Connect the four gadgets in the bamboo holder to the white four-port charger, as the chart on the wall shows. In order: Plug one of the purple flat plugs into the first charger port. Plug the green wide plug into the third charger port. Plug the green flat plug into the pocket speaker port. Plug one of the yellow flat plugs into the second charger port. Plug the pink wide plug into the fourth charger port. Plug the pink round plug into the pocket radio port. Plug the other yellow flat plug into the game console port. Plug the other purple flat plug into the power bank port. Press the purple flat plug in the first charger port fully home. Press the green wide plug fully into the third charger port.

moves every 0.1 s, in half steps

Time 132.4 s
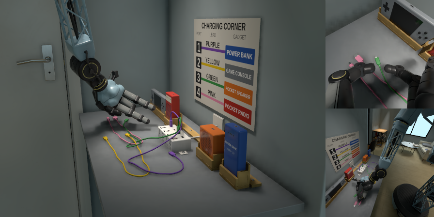C515 R465585554537576553586494450021t500477658i530625657m500521660r470625657e425428470

hold
hold
hold
R503500505494488501500
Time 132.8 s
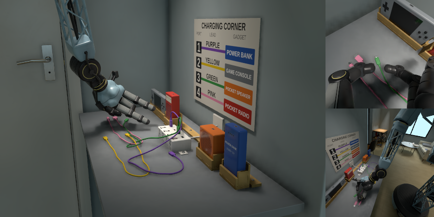C515 R465585554537576553586494450021t500477658i530625657m500521660r470625657e425428469

R506500509487476505500
R508500511483468506500
R508500511485466505500t500499500
R508500511485468505500
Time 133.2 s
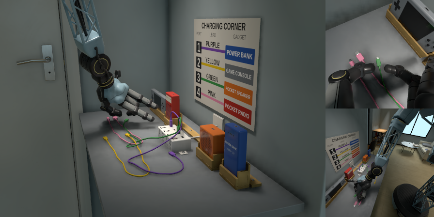C515 R466585556525582551594492467021t500477658i530625657m500521660r470625657e428428467

R510504508485470507500
R504510507489480504500
R502520502
R498522500
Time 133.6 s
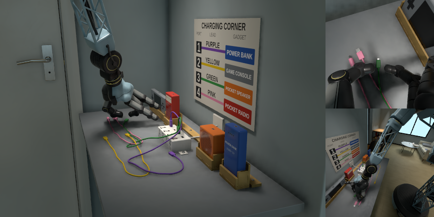C515 R467587558516587548598492482022t500476658i530625657m500521660r470625657e431432465

R500524498
R502518498
R502512500
hold
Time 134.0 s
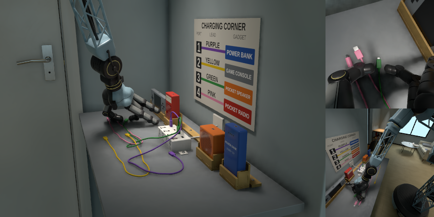C515 R467591558516586548598492482022t500476658i530625657m500521660r470625657e431435466

hold
Rt500502500m500499500
Rt500505500m500495500
hold
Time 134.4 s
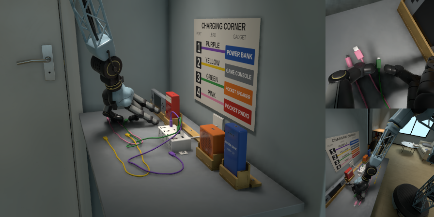C515 R467591558516586548598492482018t500478658i530625657m500519660r470625657e432435466

Rt500505500m500495500
Rm500495500
Rt500503500m500495500
Rt500503500m500495500
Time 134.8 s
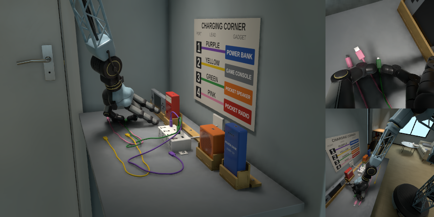C515 R467591558516586548598492481009t500481658i530625657m500513660r470625657e432435466

Rt500504500m500495500
Rt500501500m500499500
Rt500502499i500499501m500497499r500499501
Rt500503498i500495504m500494497r500495504
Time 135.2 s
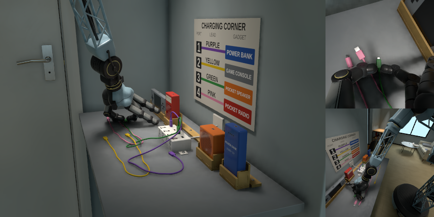C515 R467591558516586548598492481006t500482658i530624657m500512660r470624657e432435466

Ri500492507r500492507
Ri500492507r500492507
Rt500504498i500492506r500492506
Ri500494505r500491507
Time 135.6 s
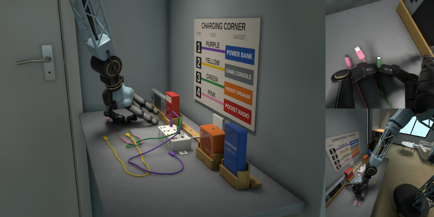C515 R467591557517586547598492481006t500482658i530614666m500511660r470620661e431435466

Ri500495504
R496502501t500505497i500495503m500493496r500492506
R496496501t500506497i500500499m500490495r500493505
R496490501t500507496i500504497r500495504
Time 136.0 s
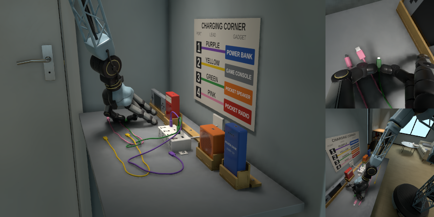C515 R467590557517587547598491481006t500482658i530607671m500511660r470617664e430434467

R496484501m500489494r500495503
R498480502t500508496m500488494r500496503
R500476502m500487493
R500476500t500509495i500500499m500487492r500494504
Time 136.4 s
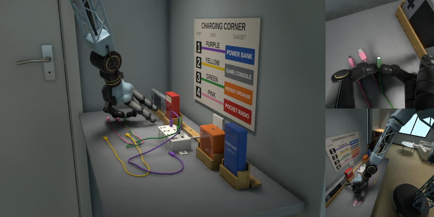C515 R467586558516586548598492481005t500483658i530614666m500511661r470612667e430431466

R500482498i500497502m500486492r500494504
Rt500510494i500496503m500486491r500493504
Ri500498501r500493504
hold
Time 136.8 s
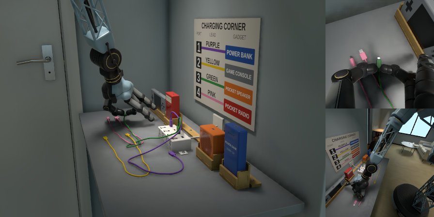C515 R467585558516586548598492482005t500483658i530608670m500511660r470604672e430430465

Ri500499500r500493504
R500490500501494496500i500496502
R500472500500482488500i500494504r500495502
R500454498498472480500i500493504m500484490
